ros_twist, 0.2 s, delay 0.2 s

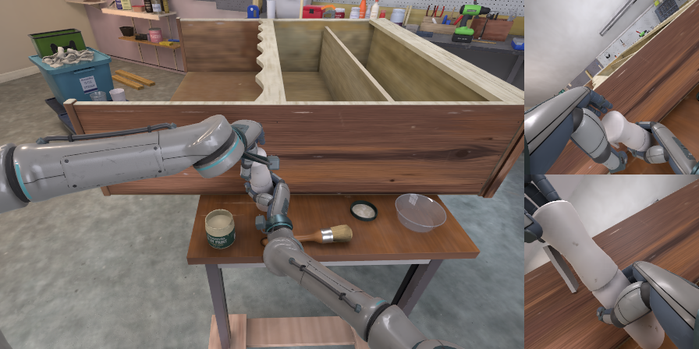R 660 300 139, 38 92 -7, 87 -33 38, 28, tips 18 25 124, 24 70 122, 3 66 125, -12 72 119, -27 79 107. L 599 270 261, 40 6 -91, -89 -20 -41, 79, tips 8 -1 122, 21 -95 122, 4 -95 123, -13 -96 119, -28 -95 102. Camera 129 36 616, 72 33 -61, 42 -91 0

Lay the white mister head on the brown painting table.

right_twist: {linear: {x: 0.000, y: 0.000, z: 0.000}, angular: {x: 0.00, y: 0.00, z: 0.00}}
right_gripper: {position: 0.013}
right_thumb: {thumb_x: 0.000, thumb_y: 0.000, thumb_z: 0.000}
right_index: {index_x: 0.000, index_y: 0.000, index_z: 0.000}
right_middle: {middle_x: 0.000, middle_y: 0.000, middle_z: 0.000}
right_ring: {ring_x: 0.000, ring_y: 0.000, ring_z: 0.000}
right_little: {little_x: 0.000, little_y: 0.000, little_z: 0.000}
left_twist: {linear: {x: 0.000, y: 0.000, z: 0.000}, angular: {x: 0.00, y: 0.00, z: 0.00}}
left_gripper: {position: 0.012}
left_thumb: {thumb_x: 0.022, thumb_y: -0.127, thumb_z: -0.019}
left_index: {index_x: 0.006, index_y: 0.066, index_z: -0.003}
left_middle: {middle_x: -0.001, middle_y: 0.040, middle_z: -0.003}
left_ring: {ring_x: -0.001, ring_y: 0.033, ring_z: 0.001}
left_little: {little_x: 0.004, little_y: 0.028, little_z: 0.005}
